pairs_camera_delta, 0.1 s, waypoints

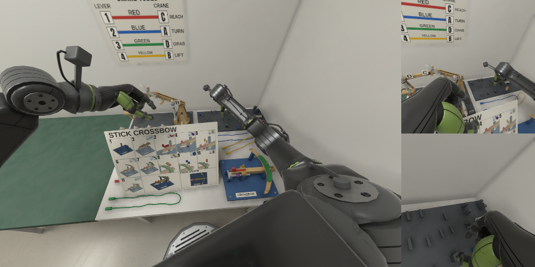R 153 -118 792, 2 63 77, 76 -52 40, 16, tips 15 25 124, 15 69 125, 7 44 74, -10 40 66, -21 39 60. L -152 -69 409, 66 46 59, 7 75 -66, 19, tips 15 -23 124, 15 -71 126, 6 -43 74, -10 -40 66, -21 -39 60. Base. Head -24 49. Camera 627, 0 -66 -75

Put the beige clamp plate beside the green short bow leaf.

R: position x=+6 y=+2 z=+2 grip=+4 thumb thumb_x=+0 thumb_y=-4 thumb_z=+0 index index_x=+0 index_y=+4 index_z=+0 middle middle_x=+0 middle_y=+0 middle_z=+0 ring ring_x=+0 ring_y=+0 ring_z=+0 little little_x=+0 little_y=+0 little_z=+0 | L: position x=+1 y=+0 z=+0 rotation rx=-0.3 ry=+0.3 rz=-0.3 grip=-1 thumb thumb_x=+1 thumb_y=+0 thumb_z=+0 index index_x=+0 index_y=+0 index_z=+0 middle middle_x=+0 middle_y=+0 middle_z=+0 ring ring_x=+0 ring_y=+0 ring_z=+0 little little_x=-1 little_y=+0 little_z=-1 | base forward=+0 left=+0 turn_left=+0.1 | head pan=+0.2 tilt=-0.1
